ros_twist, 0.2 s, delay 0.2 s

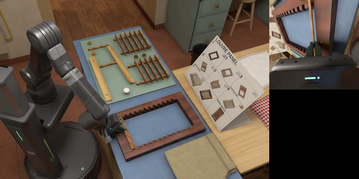R -82 -524 932, 40 -51 -76, -46 60 -65, 5. Base. Camera -695 -747 2001, 62 17 -76, 27 -96 0

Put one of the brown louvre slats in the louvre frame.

twist: {linear: {x: 0.000, y: 0.000, z: 0.000}, angular: {x: 0.00, y: 0.00, z: 0.00}}
gripper: {position: 0.020}
cmd_vel: {linear: {x: 0.000, y: 0.000}, angular: {z: 0.00}}
